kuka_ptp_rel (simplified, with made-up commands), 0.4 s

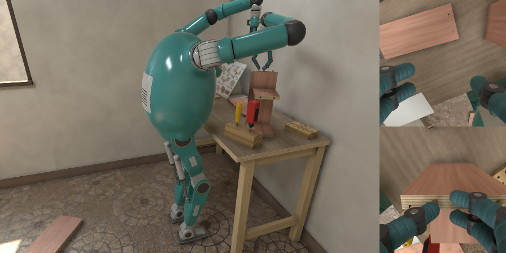R joints 102 55 -66 106 108 -97 105, 396 -103 1104, -1 2 -100, 87 -50 -2, 10, tips 0 -12 143, 12 15 147, -12 14 146. L joints 118 46 -73 78 -67 104 -62, 462 80 1208, 2 0 -100, -54 -84 -1, 57, tips 0 38 145, 12 -37 146, -12 -37 146. Torso joints 486. Base. Camera -465 -1136 1325, 36 84 -41, 92 -39 1

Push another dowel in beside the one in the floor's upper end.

R: PTP_REL {A1 2.72, A2 0.01, A3 1.97, A4 -1.60, A5 3.41, A6 -2.63, A7 0.08}
R: GRIP(24.3)
R: SET_thumb({thumb_x 0.0, thumb_y -4.2, thumb_z 1.0})
L: PTP_REL {A1 0.01, A2 0.63, A3 0.18, A4 1.20, A5 0.25, A6 -0.14, A7 0.64}
L: GRIP(58.1)
